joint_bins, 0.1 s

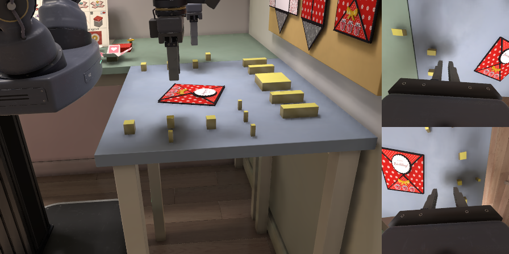R joints -37 34 -43 118 4 36 0, 395 -204 111, 0 0 -100, -7 -100 0, 40. L joints -14 38 -12 103 -19 43 19, 463 177 102, 0 0 -100, 0 -100 0, 14. Torso joints 534. Camera 399 -920 313, 3 90 -43, 100 -6 -4

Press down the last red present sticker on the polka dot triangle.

131 126 124 126 129 131 117 92 128 128 128 128 128 128 128 32 128
